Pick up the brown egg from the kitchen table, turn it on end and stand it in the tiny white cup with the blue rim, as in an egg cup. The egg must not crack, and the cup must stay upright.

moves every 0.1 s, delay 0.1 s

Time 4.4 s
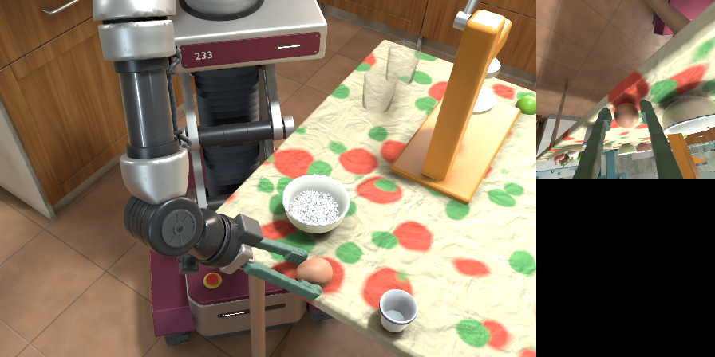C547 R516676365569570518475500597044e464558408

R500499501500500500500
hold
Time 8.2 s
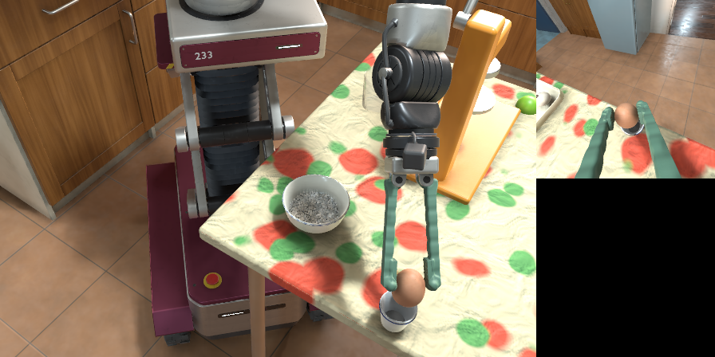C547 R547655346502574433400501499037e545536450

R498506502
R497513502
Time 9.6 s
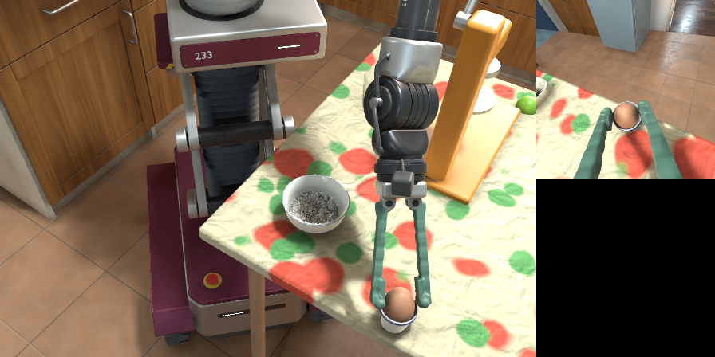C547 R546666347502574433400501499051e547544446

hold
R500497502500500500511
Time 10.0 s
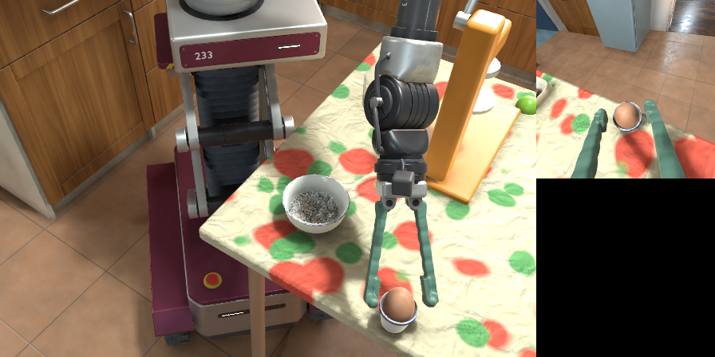C547 R546665347502574433400501499063e546543447

R499468513
R499463516500500500509
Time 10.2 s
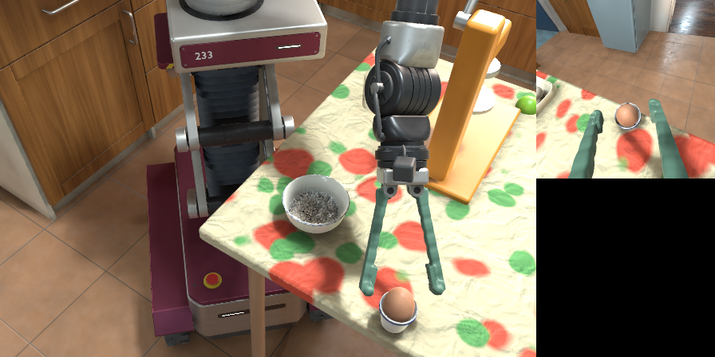C547 R546658350502574433400501499079e545537450

R500463518
R500467518
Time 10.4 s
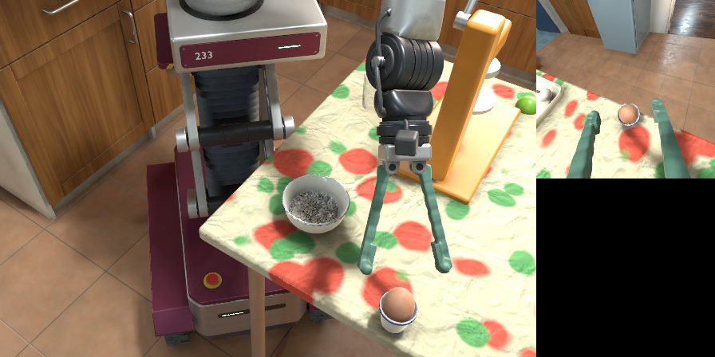C547 R546650353502574433400501499086e543530456

R499474516
R499481513
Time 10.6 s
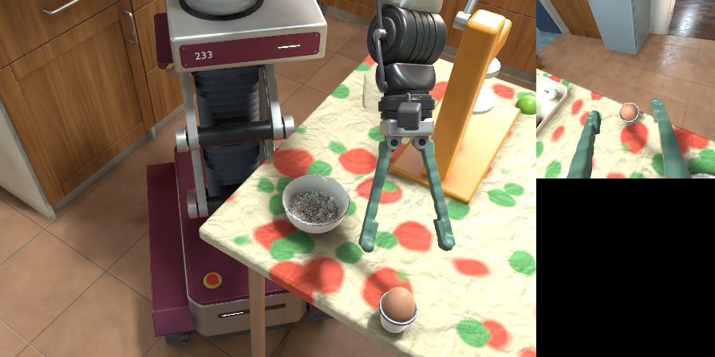C547 R546645356502574433400501499086e543528458

R500489507
R500496503
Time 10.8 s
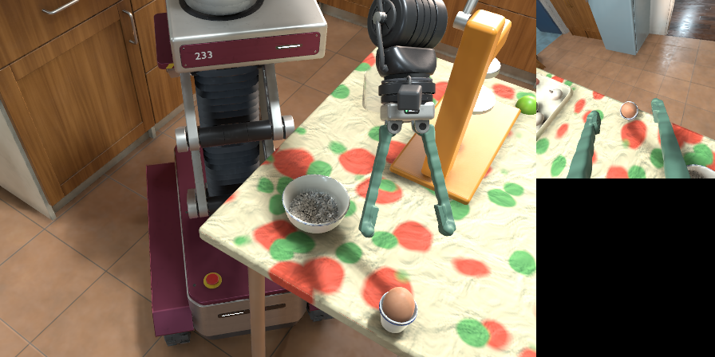C547 R545641358502574433400501499086e541524463

hold
hold
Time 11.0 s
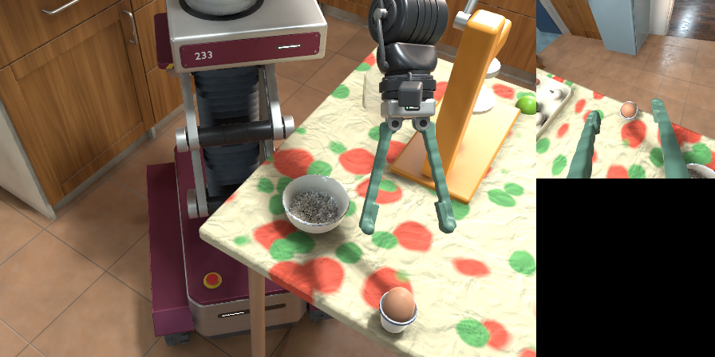C547 R545641358502574433400501499086e542524463

hold
hold
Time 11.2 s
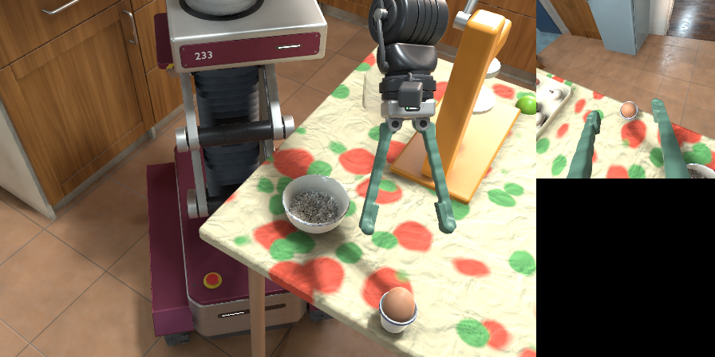C547 R545641358502574433400501499086e542524463

hold
hold
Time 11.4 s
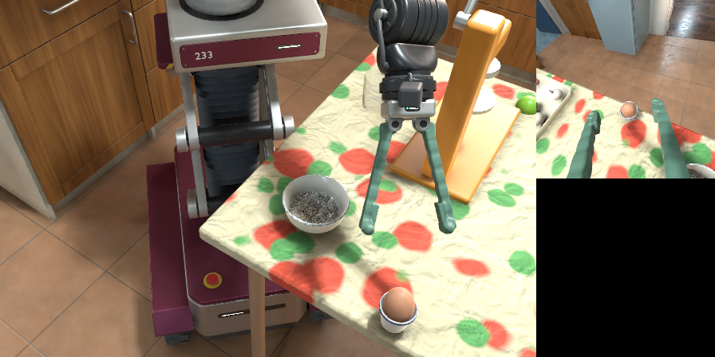C547 R545642358502574433400501499086e542524463

hold
hold
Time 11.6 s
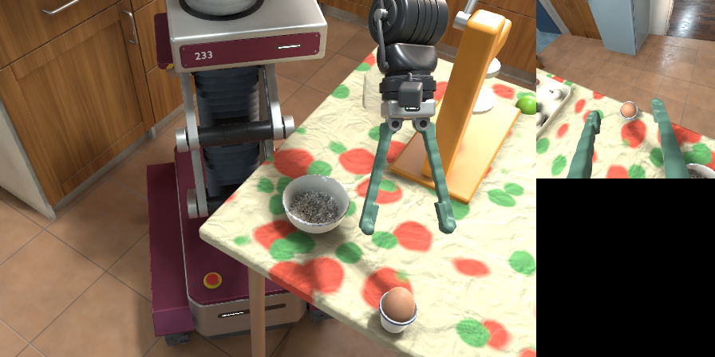C547 R545642358502574433400501499086e542524463

hold
hold
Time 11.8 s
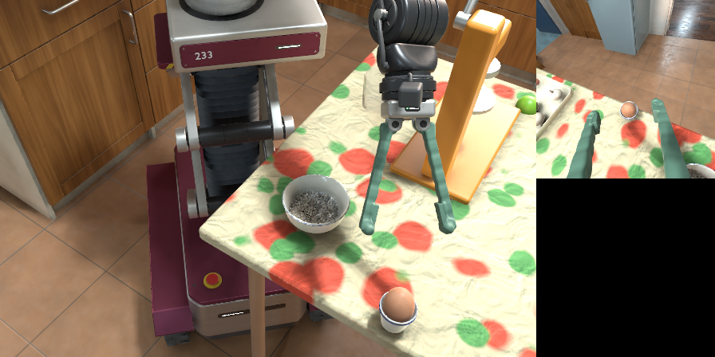C547 R545642358502574433400501499086e542524463

hold
hold
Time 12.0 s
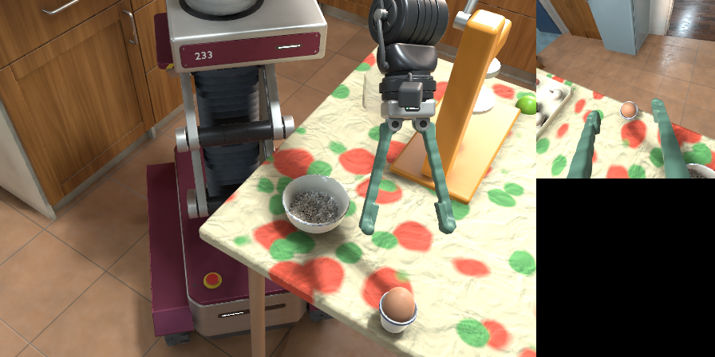C547 R545642358502574433400501499086e542524463

hold
hold
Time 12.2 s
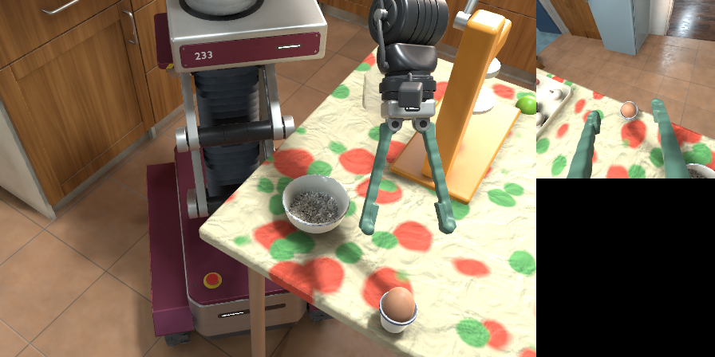C547 R545642358502574433400501499086e542524463

done
